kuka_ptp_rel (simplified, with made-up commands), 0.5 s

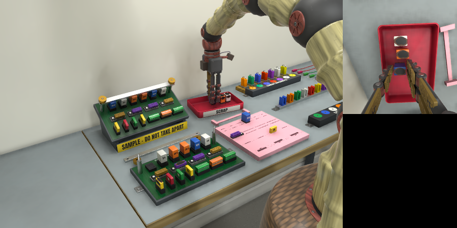R joints 18 54 17 48 0 61 -95, 780 -250 43, -1 0 -100, -97 24 1, 35. Torso joints 258. Base. Camera -160 514 589, 77 -45 -46, -53 -84 -6

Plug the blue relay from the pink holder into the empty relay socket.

PTP_REL {A1 0.08, A2 -1.53, A3 -0.23, A4 0.70, A5 0.00, A6 1.02, A7 -0.09}
GRIP(36.1)
